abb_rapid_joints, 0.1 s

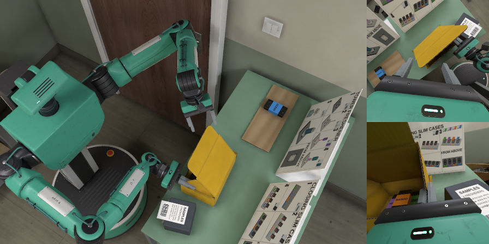R joints 89 1 -107 101 4 -86 106, 626 155 115, 96 21 -18, 21 -98 1, 2. L joints 120 65 -89 112 98 -88 7, 555 321 319, 43 -13 -89, -63 -75 -20, 78. Torso joints 577. Base. Camera 945 -250 1567, -32 37 -87, 79 61 -3
T_ROB_R: MoveAbsJ [88.8,1.4,-107.4,101.3,4.4,-85.9,105.9], vmax, fine, tool0;
T_ROB_R: g_MoveTo 2.1;
T_ROB_L: MoveAbsJ [120.0,64.7,-89.5,112.0,98.1,-88.0,6.7], vmax, fine, tool0;
T_ROB_L: g_MoveTo 78.2;
Set_torso [577.2];
Set_base [0.0,0.0,0.0];

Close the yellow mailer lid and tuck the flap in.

T_ROB_R: MoveAbsJ [88.7,1.6,-107.0,101.2,5.8,-85.5,105.5], vmax, fine, tool0;
T_ROB_R: g_MoveTo 0.4;
T_ROB_L: MoveAbsJ [120.3,57.9,-88.7,102.9,102.7,-93.6,-3.4], vmax, fine, tool0;
T_ROB_L: g_MoveTo 82.2;
